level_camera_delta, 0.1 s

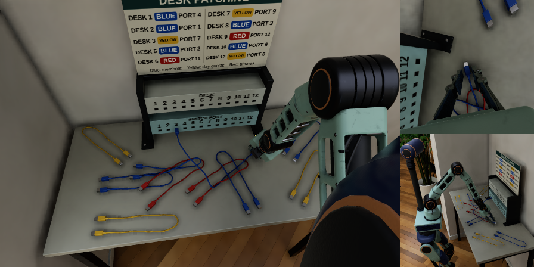R 237 790 566, 0 88 47, 62 37 -70, 27. Base. Camera 820, 1 77 64, 100 -2 0

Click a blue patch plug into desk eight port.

R499502500500499500473 B500500500
